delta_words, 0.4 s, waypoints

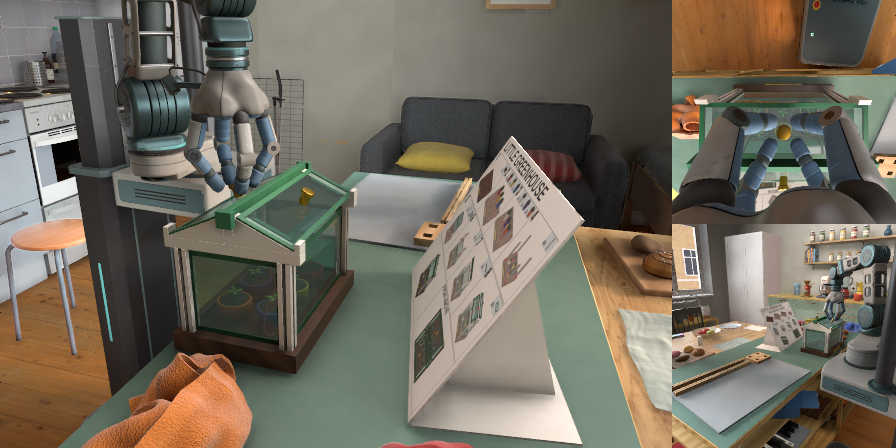R -150 215 773, 0 100 0, 89 0 46, 32, tips 0 -25 157, 25 0 157, 0 26 157, -26 0 157. Base. Camera 1234, 0 35 94, 100 -1 0

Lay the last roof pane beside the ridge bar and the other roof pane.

R up 21 tipaway 0 open 1t500500500i500500500m500499500r500500500 B500500500
